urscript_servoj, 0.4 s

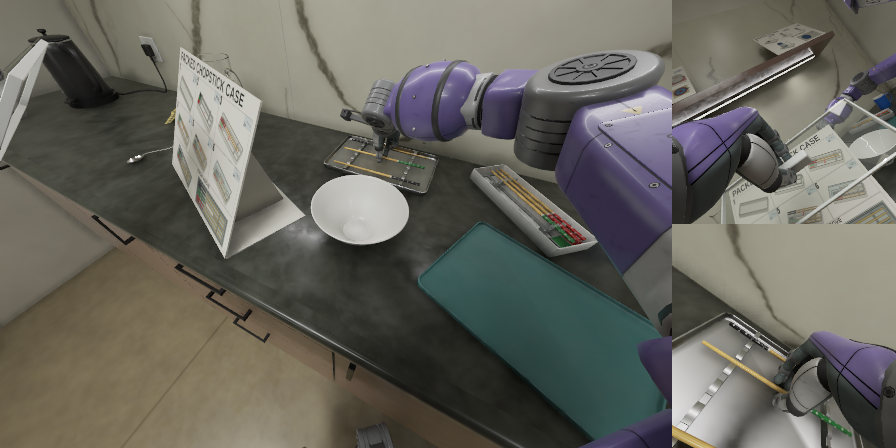R joints 125 31 -114 62 59 -63 86, 719 -296 192, 7 -6 -100, 75 -65 10, 13, tips 15 33 125, 24 61 125, 6 60 125, -10 40 66. L joints 91 48 -5 77 114 -91 -42, 538 280 482, 24 -61 -76, -27 71 -65, 7, tips 15 -33 125, 20 -55 125, 4 -55 125, -12 -53 121. Torso joints 372. Base. Head -14 49. Camera 180 -19 557, 64 -16 -75, -25 -97 0
servoj([2.1815, 0.5426, -1.9821, 1.0751, 1.0312, -1.1081, 1.5024]) # right
rq_move(221) # right
set_thumb([0.015, 0.033, 0.125]) # right
set_index([0.024, 0.061, 0.125]) # right
set_middle([0.006, 0.060, 0.125]) # right
set_ring([-0.010, 0.040, 0.066]) # right
servoj([1.5903, 0.8459, -0.0927, 1.3417, 1.9968, -1.5953, -0.7258]) # left
rq_move(236) # left
set_thumb([0.015, -0.033, 0.125]) # left
set_index([0.020, -0.055, 0.125]) # left
set_middle([0.004, -0.055, 0.125]) # left
set_ring([-0.012, -0.053, 0.121]) # left
set_torso([0.372])
set_base([0.000, 0.000, 0.0000])
set_head([-0.2505, 0.8508])

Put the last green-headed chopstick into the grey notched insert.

servoj([2.1815, 0.5423, -1.9817, 1.0762, 1.0303, -1.1080, 1.5036]) # right
rq_move(251) # right
set_thumb([0.015, 0.039, 0.125]) # right
set_index([0.024, 0.056, 0.125]) # right
set_middle([0.006, 0.055, 0.125]) # right
set_ring([-0.010, 0.040, 0.065]) # right
rq_move(255) # left
set_thumb([0.015, -0.048, 0.120]) # left
set_index([0.020, -0.045, 0.121]) # left
set_middle([0.004, -0.052, 0.124]) # left
set_ring([-0.012, -0.052, 0.120]) # left
set_head([-0.2495, 0.8508])
